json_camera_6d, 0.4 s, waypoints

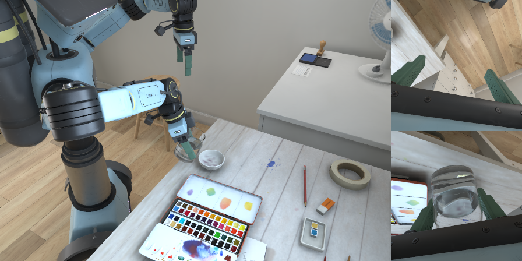R -13 51 935, 37 75 55, -4 -58 82, 71. L -42 -232 1061, -1 81 58, -27 -56 78, 110. Camera 664, 1 -81 -58
{"right": {"position": [-0.013, 0.051, 0.935], "rotation": [-0.927, 0.327, 0.183, -0.041, -0.576, 0.816], "gripper": 0.071}, "left": {"position": [-0.042, -0.232, 1.061], "rotation": [-0.964, 0.149, -0.221, -0.266, -0.563, 0.782], "gripper": 0.110}}

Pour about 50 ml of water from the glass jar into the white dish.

{"right": {"position": [-0.016, 0.061, 0.942], "rotation": [-0.990, 0.133, 0.043, -0.042, -0.577, 0.816], "gripper": 0.058}, "left": {"position": [-0.042, -0.232, 1.061], "rotation": [-0.964, 0.149, -0.221, -0.266, -0.563, 0.782], "gripper": 0.110}}
